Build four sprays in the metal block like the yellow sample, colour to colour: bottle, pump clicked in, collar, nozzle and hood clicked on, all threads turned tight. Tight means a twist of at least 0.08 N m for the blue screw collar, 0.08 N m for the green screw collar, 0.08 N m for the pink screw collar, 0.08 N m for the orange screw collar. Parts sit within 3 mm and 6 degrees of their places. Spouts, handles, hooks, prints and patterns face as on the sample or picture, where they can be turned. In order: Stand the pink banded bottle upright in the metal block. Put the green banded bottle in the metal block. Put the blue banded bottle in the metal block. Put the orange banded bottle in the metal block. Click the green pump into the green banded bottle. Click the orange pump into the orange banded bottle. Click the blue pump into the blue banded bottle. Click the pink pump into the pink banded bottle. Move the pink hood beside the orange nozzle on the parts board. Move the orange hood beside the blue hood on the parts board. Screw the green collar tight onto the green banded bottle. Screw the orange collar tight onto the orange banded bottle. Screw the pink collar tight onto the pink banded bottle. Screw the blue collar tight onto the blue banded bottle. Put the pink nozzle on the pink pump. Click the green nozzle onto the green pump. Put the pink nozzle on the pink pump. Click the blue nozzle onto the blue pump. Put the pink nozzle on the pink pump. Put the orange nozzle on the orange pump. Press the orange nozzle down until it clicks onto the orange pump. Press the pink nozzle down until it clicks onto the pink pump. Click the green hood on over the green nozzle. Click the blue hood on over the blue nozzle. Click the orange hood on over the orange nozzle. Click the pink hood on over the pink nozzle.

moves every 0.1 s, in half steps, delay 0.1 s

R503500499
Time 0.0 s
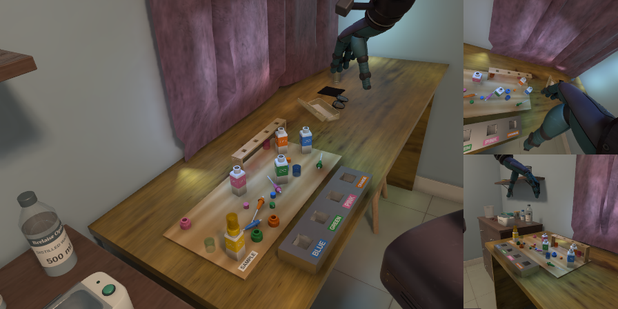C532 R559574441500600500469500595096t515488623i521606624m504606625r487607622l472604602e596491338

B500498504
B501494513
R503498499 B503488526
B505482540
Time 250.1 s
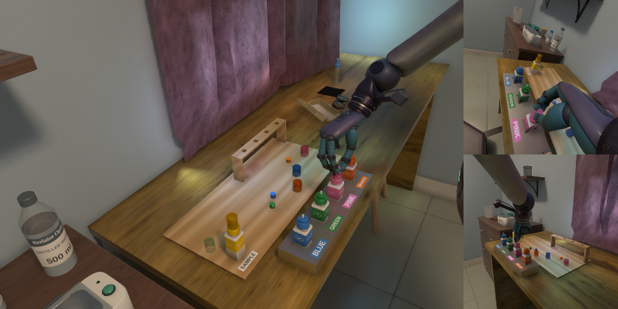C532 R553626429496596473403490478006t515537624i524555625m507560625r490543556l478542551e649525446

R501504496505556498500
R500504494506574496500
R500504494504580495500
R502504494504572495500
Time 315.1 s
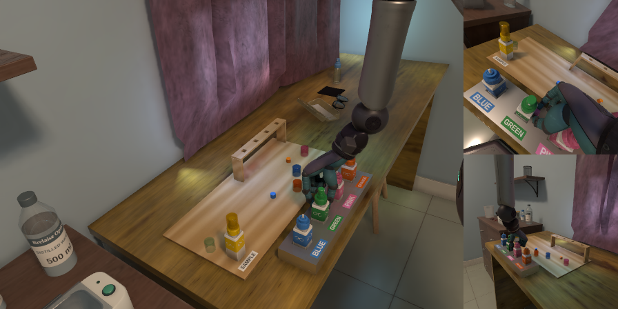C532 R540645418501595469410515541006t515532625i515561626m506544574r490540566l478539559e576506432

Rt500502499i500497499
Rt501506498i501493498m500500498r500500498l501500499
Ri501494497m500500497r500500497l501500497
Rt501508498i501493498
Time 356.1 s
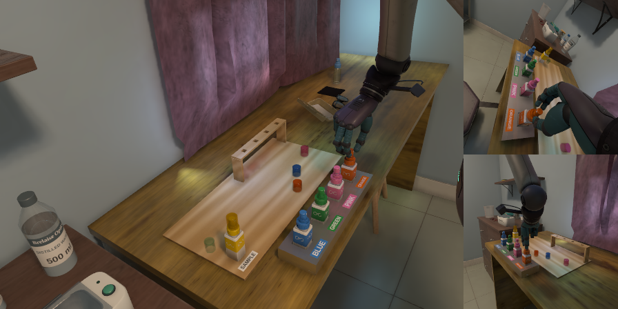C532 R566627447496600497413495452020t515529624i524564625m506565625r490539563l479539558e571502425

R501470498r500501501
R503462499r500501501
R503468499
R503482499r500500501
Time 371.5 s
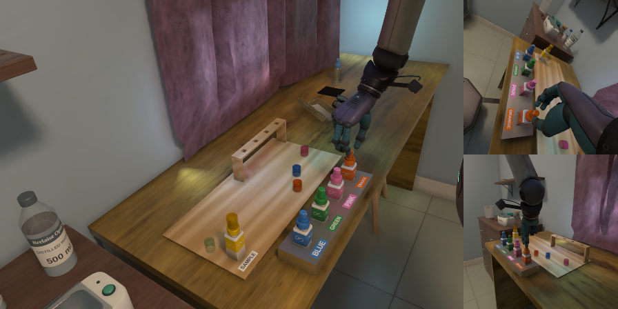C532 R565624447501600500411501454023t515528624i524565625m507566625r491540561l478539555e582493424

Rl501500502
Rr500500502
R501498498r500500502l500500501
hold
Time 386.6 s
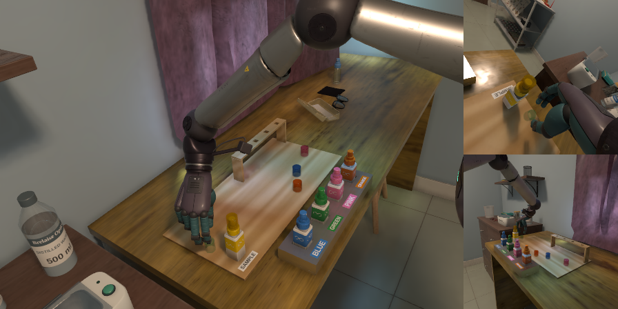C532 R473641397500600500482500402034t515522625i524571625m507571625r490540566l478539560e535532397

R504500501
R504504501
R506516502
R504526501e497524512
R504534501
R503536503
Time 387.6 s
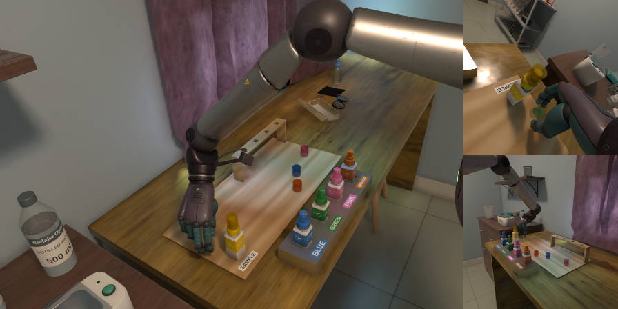C532 R473649398500600500482500402032t515523625i524570625m507571625r490540566l478539560e534538399

R503498499500502500500t500505500i500496500m500494500
Rt500505500i500496500m500494500
Rt500505500i500496500m500494500
R502498501t500500499i500495500m499500499
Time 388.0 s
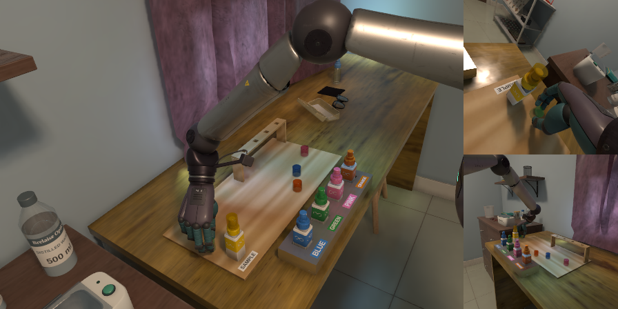C532 R473649398500600500481500402021t515529625i524565625m507564626r490540566l478539560e534538399

Rt500504499i499500500m499497499
Rt500509498i499498499m499495498r500500499l501500499
Rt501514497i499497499m500493498r500500497l501500497
Rt500511497m500494498
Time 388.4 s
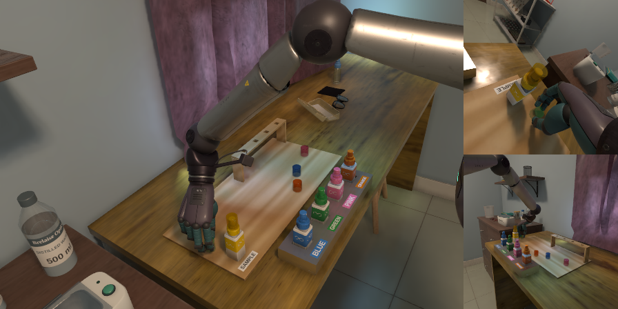C532 R473649398500600500481500402019t516529625i524564625m506563626r490540566l478539560e534538399

R502494501r500500497
R503484499r500500497l501500497
R503460499
R504426500r500500497
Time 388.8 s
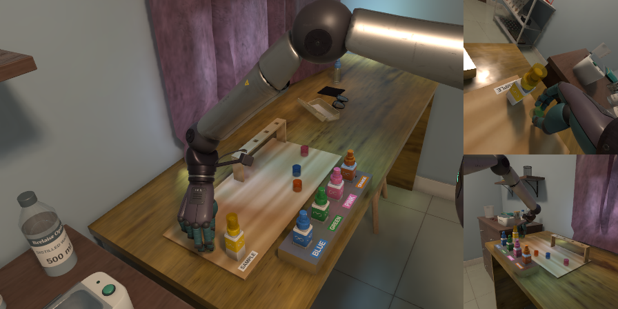C532 R473648398500600500481500402018t516531625i524564626m506563626r490540562l479539557e534537399

R514392503500508500500i499495498r500500497l500500498
R533366509500520500500m500493497l500500498e543374494
R563358514500540500500t499510497r500501497l500501498
R597360521500562500500t499511497
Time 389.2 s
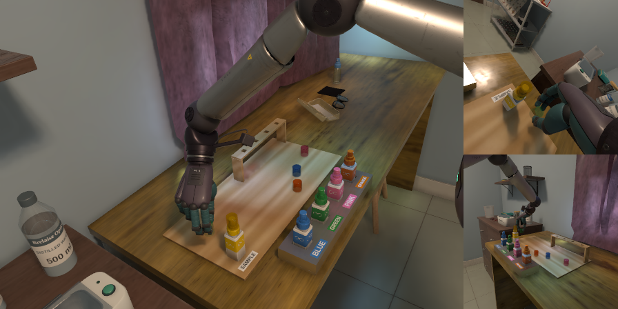C532 R475633398500600500477500403018t516531625i524563625m506563626r490540559l479539554e537523397

R625372526498580499500t499513497l500501499
R647398530498594499500r500501499l500501499
R659432533498604499500
R667482534498608499500t500513496r499501499l500501499
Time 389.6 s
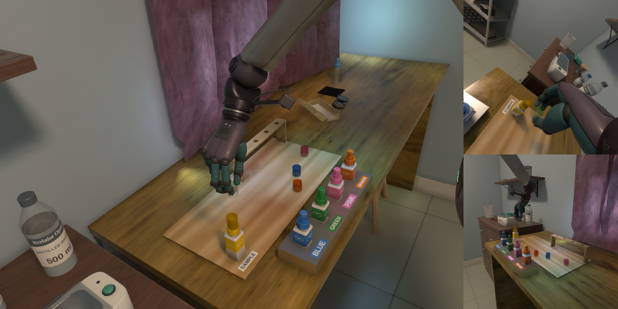C532 R493611402499600500439499421017t515531625i524563625m506563626r490541557l479540552e557493395

R665522533499606497500e602440515
R654546529499596497500
R639550525500586496500r500502499e529488507
R619546521500574496500e493500486
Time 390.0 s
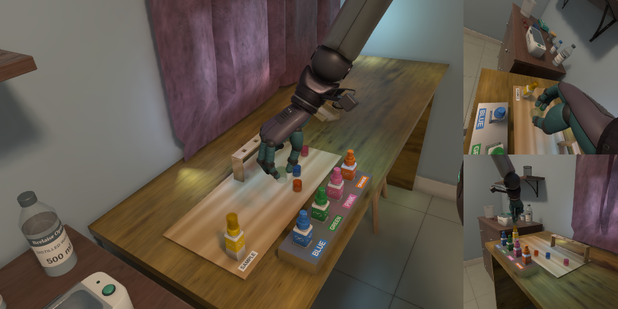C532 R520611408499600499404498472017t515531625i524563625m506563626r490541556l478541551e575480396

R596536519501562496500
R567526516503544499500
R539514511
R517504505502510501500
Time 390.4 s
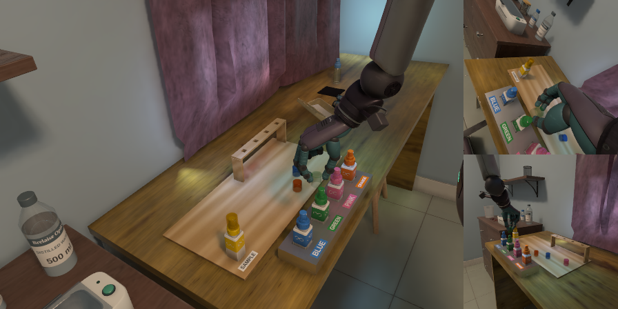C532 R537618411500600499401500510017t515531625i524563625m506563626r490543556l478541551e574480394

hold
hold
hold
R500500500t500514496i499494499m500491497
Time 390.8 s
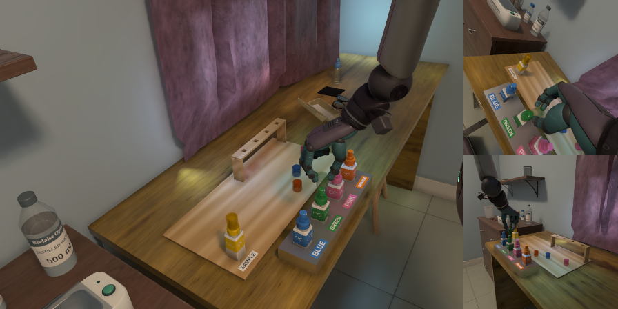C532 R539618411500600500401500515017t515531625i524563625m506563626r490543556l478541551e573481393

R500502500t501522492i499490497m499488495
R501508498t501523492i499489497m499487495
R501516498
R503526499
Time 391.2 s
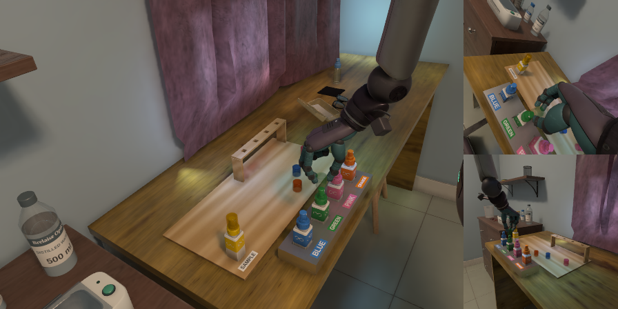C532 R539619411500600500401500515016t515532624i524563625m506563626r490543556l478541551e572481393

R503534499
R503536499
R503532499
R502526501
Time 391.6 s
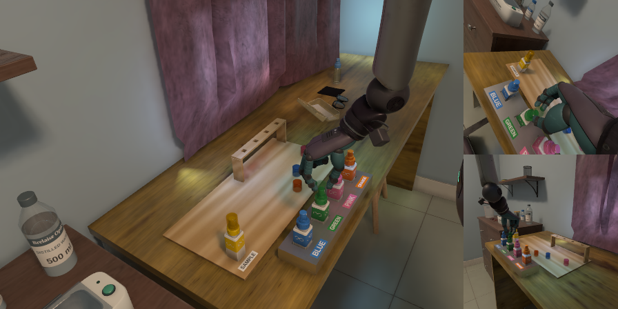C532 R539625411500600500401500515016t515532624i524562625m506563626r490543556l478541551e566486396

R502522501
R502520501
R503522499
hold
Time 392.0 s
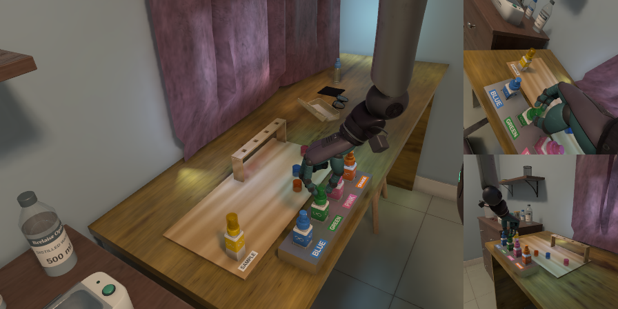C532 R539627411499600500401499515015t515531624i524562625m505562625r490543556l478541551e562489397

hold
Rt503524491
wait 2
R502506501
R502502501
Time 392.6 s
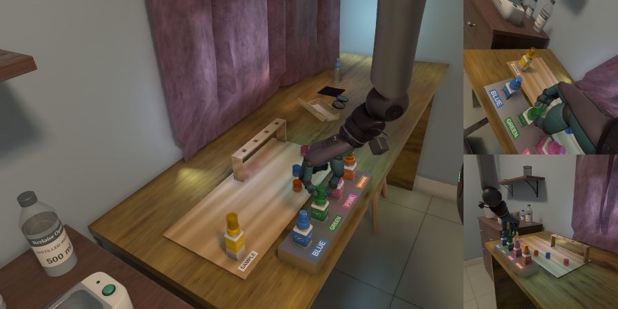C532 R539628411499600500401499515015t514532624i525562625m505562625r490543556l478541551e561490398

R503494499
R504486500
R504486500
hold
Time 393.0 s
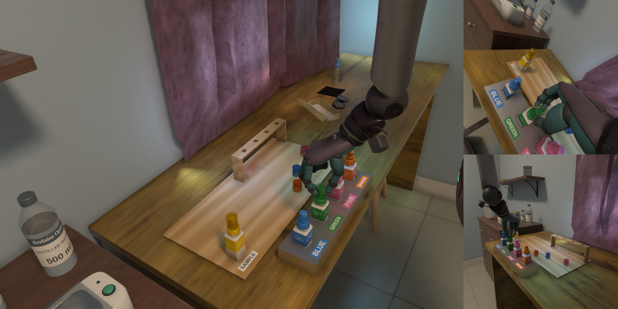C532 R539627411500600500401500515016t514532624i525562625m505562625r490543556l478541551e563489397

R503494499
hold
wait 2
R502504501
R502510501
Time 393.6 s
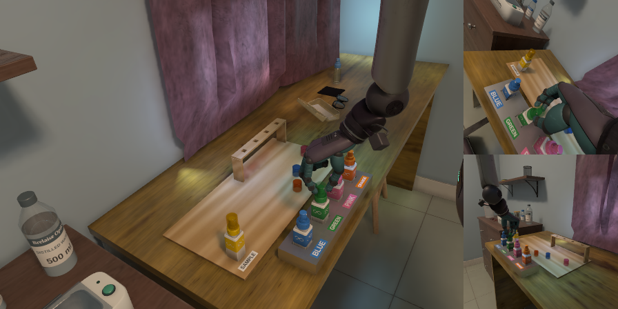C532 R539626411500600500401500515016t514532624i525562625m505562625r490543556l478541551e564488397

R502512501
R502506501500502500500t502518494i498493497m500491496
Rt501506499i499498500m500497499
R503498499498500499500t500499500i500501500m500501500
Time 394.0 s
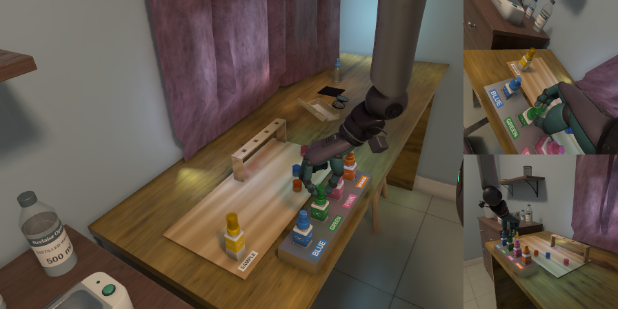C532 R539627411500600500401500515016t514532624i525562625m505562625r490543556l478541551e562489397

R503488499t500497500i500503500m500503500
R503474503500496500500t500496500i500505500m500505500
R501462520500486500500t500493500i500508500m500508500r500498504l500500503
R496460542500474500500i500505500m501506500r500499504l500499503
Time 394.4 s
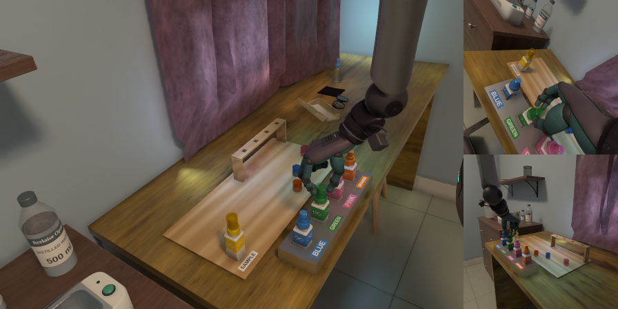C532 R539626411500600499401500514022t514528625i524565625m505565625r490543556l478541551e564488397

R491484576500454500500t500496500i499503500m501503500r500498507l501498506e534502554
R490514601500436500500i499500500r500500504l500499504e495538573
R487542624500420500500t501499500i499501500m500501500r500500504l500500503e464576591
R486558643500406500500r500500502l500500502e449608602
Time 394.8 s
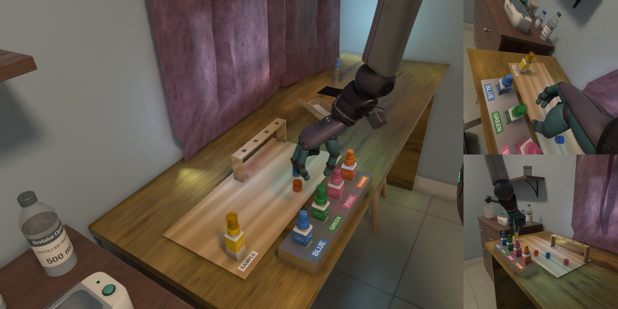C532 R537622422500600500400500491033t514523625i524571625m506571625r490541562l478540556e571487404

R488568656501398498500r500500502
R491570660501394498500
R492564645501402498500r500500502l501500501
R494550618501420498500r500499501
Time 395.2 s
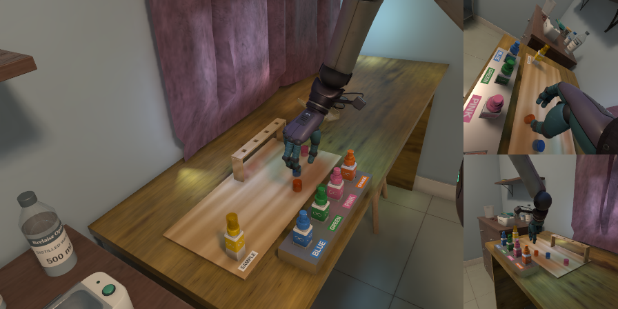C532 R534633447500600500421500439034t515522625i523571625m506572625r490541564l478539558e562507422

R495534582501444498500r500499501
R497516546502470501500
R496506520
R498500506
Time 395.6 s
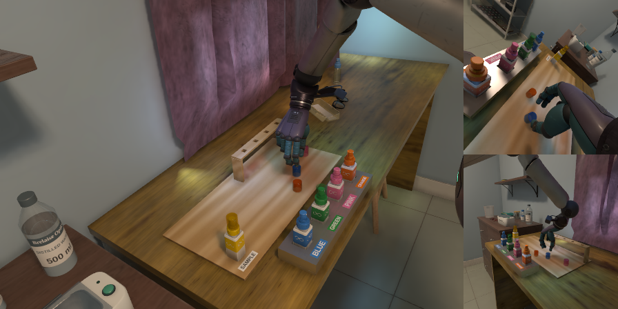C532 R533640464501600500450500413034t515522625i523571625m506572625r490540566l479540559e559525431

hold
R501498498500500500500
R501498498
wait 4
R499500497
hold
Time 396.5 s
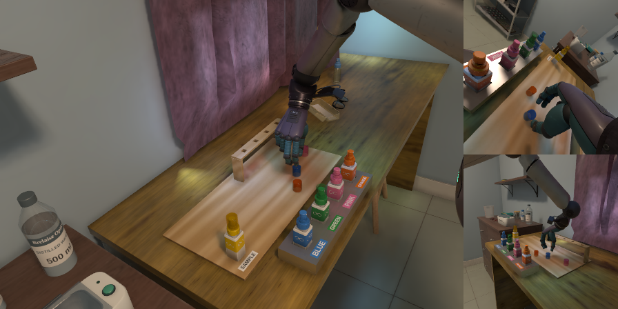C532 R533641465501600500451500413034t515522625i523571625m506572625r490540566l479540559e559526431

hold
hold
R503500499
R504506500
R504518500
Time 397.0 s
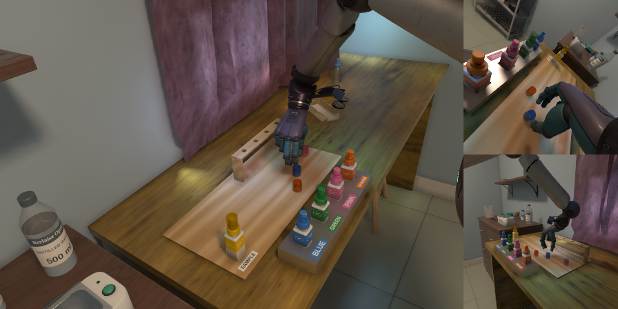C532 R533641464501600500451500413034t515522625i523571625m506572625r490540566l479540559e558526431

R504528500
R503536499
R503536499
R503528499
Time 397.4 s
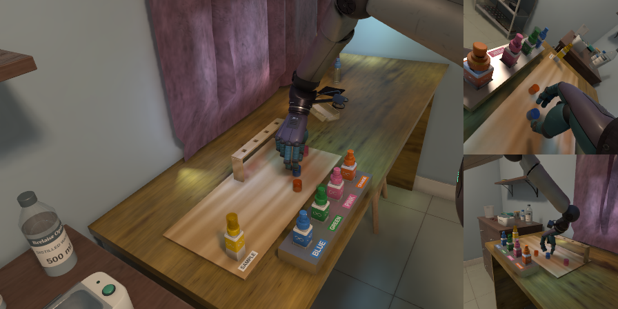C532 R533646464501600500451500413034t515522625i523571625m506572625r490540566l479540559e558529432

R502518501t500506500i500496500m500495500
hold
Ri500496500m500495500
Rt500505500i500496500m500495500
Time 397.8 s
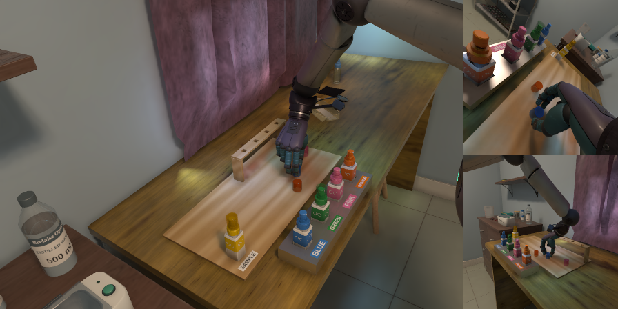C532 R533649465501600500451500413026t515527625i523568625m506568626r490540566l479540559e558533433

R501498498t500505500i500496500m500495500
Ri500496500m500495500
Rt499500500i500495500m500499500
Rt500503499i500499500m500498499
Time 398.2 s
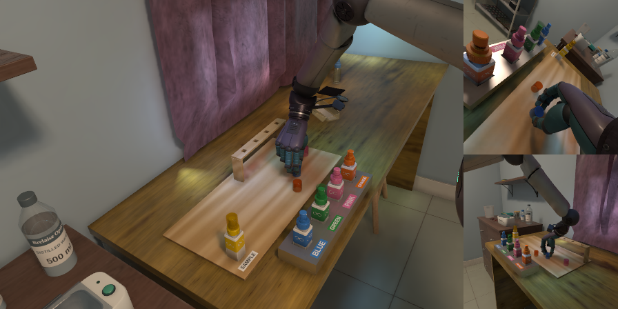C532 R533649464501600500451500413019t515530625i523564625m506564626r490540566l479540559e558533433

Rt500508497i500498499m500496498r500500499
Rt501513497i500498499m500495498r500500497l500500497
Rt501510497m500496498
R503494499i499497499r500500497
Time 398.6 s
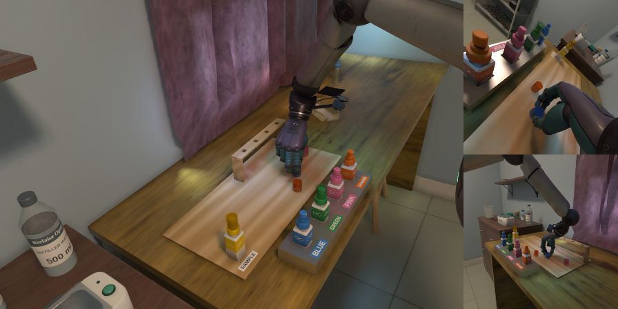C532 R533649464501600500451500413018t515531624i524564625m506563626r490540564l479540558e558533433

R503486499i499496499m500495498r500500497l501501498
R501460498l501501498
R500424496500502500500r500500497l501501498
R498388478500512500500r500500497l500500498e514402465
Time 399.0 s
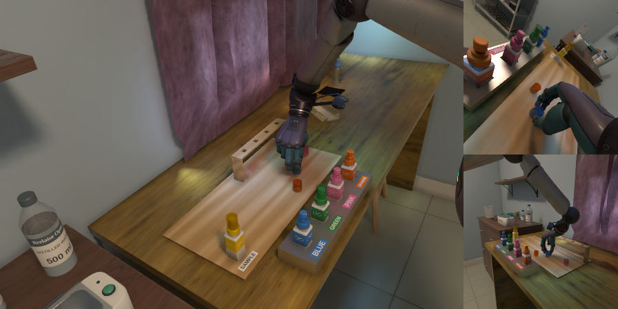C532 R533645464501600500451500413018t516531624i524564625m506564625r490540561l479540555e558531433

R497364447500528500500l500500498
R494364407500546500500m500494498r500501497l500500498
R489380371500566500500t501510498i499495499l500501498
R486412346499578502500t501511497i499495498
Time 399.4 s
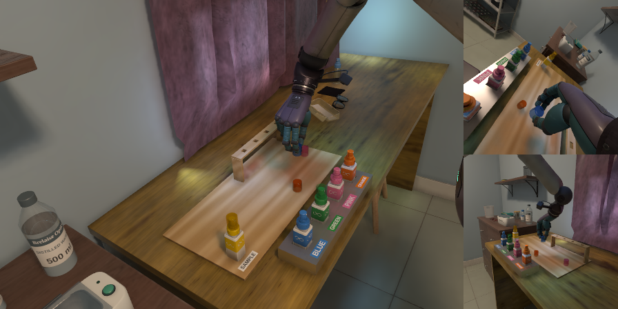C532 R532624455500600500436501423018t516531624i524564625m506563625r490541558l479541552e561510423

R486448333499586502500r499501499
R490476335498584499500
R492492346498580499500r499502499
R494498358498574499500e538444427
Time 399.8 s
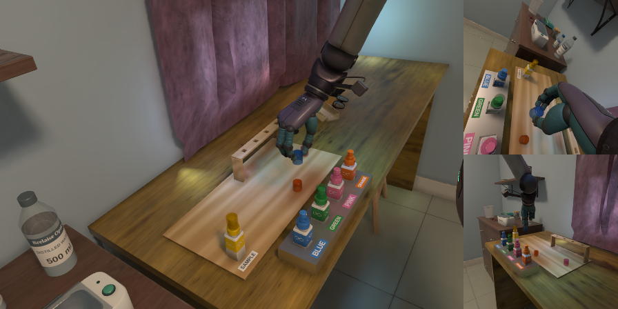C532 R528614427500600500407500463017t516531624i523564625m506563625r490542556l478542551e568488403

R497500372498566499500e524460423
R497500383499560497500e506472410
R497502393501556498500
R496514406500550500500
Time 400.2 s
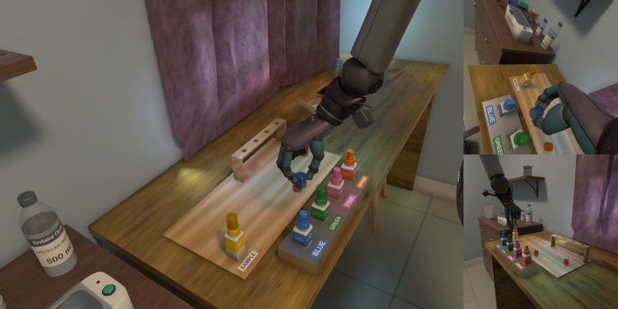C532 R527615405500600500400500501017t516531624i523564625m506563625r490543556l478542551e572480389

R499524422500542500500
R499522452500528500500
R500512478
hold
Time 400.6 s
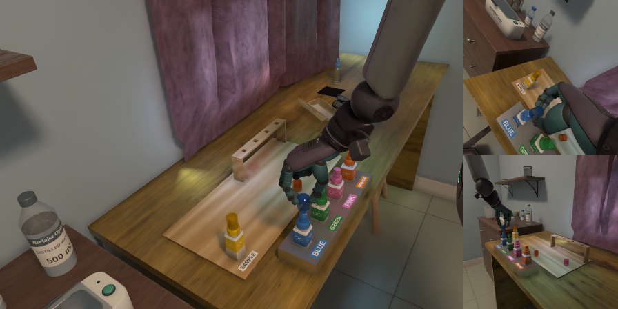C532 R526618393501600500403501523017t516531624i523564625m506563625r490543556l478542551e567481372

hold
R502500501
hold
hold
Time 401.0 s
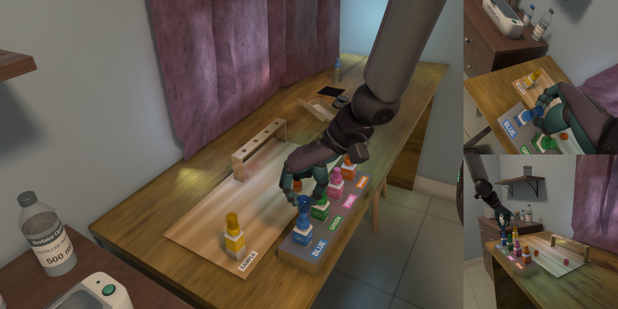C532 R526618392501600500403501524017t516531624i523564625m506563625r490543556l478542551e566482371

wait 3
R504498501
hold
hold
R503498503t500517495i499492498m499491496
R503500503t501521492i499490497m499489495
R503508503t501522492
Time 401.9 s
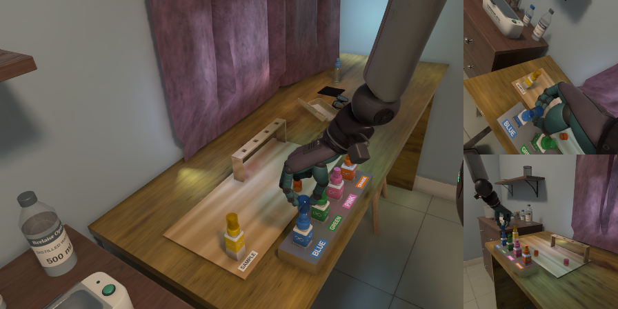C532 R526618393501600500403501524017t516532624i523564625m506563625r490543556l478542551e566482371

R504516501
R504526501i498490497m500489496
R504534501
R502534501
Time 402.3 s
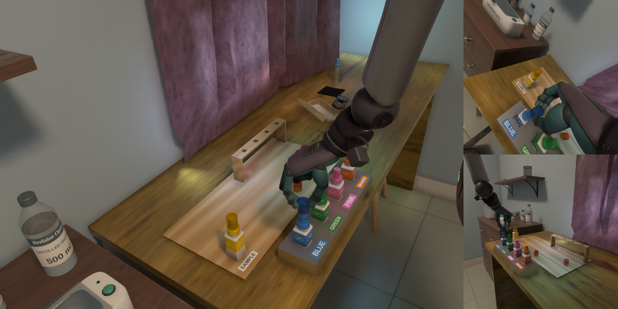C532 R526621393501600500403501524016t516533624i524564625m506563625r490543556l478542551e563484371

R502532501
R502526501
R504524501
R504520500
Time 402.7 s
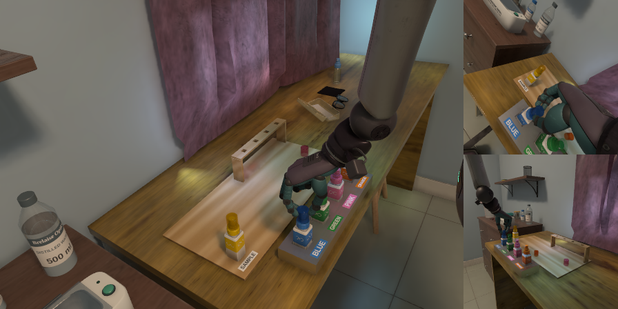C532 R526626393500600500403501524016t516532624i524564625m506563625r490543556l478542551e556489371

R504522500
hold
hold
R504502501
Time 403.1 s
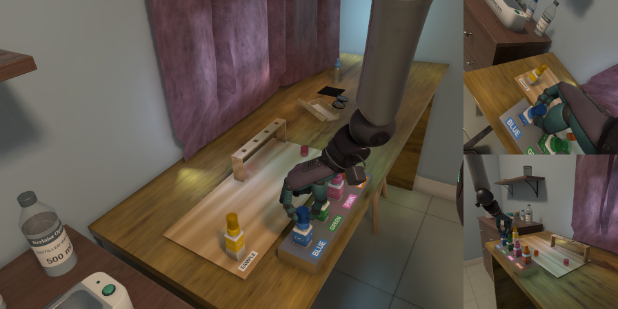C532 R526629393501600500403501524016t515533624i524564625m506562625r490543556l478542551e553492371

hold
hold
hold
R504496500
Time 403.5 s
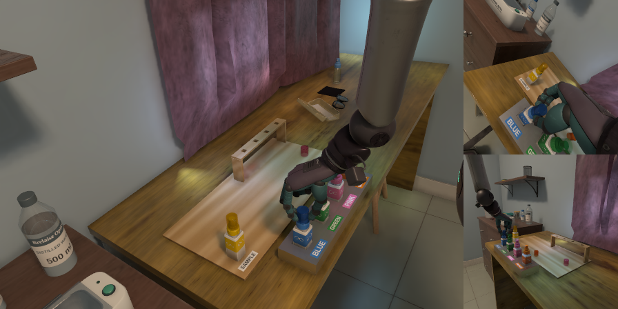C532 R526629393500600500403501524016t515533624i524564625m506562625r490543556l478542551e553492371

R504494500
R503488499
R502484501
R502486501
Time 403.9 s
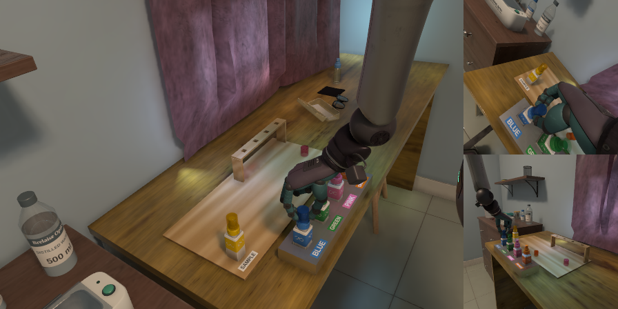C532 R526628393501600500403501524016t515533624i524564625m506562625r490543556l478542551e554491371

Ri498488497
hold
hold
hold
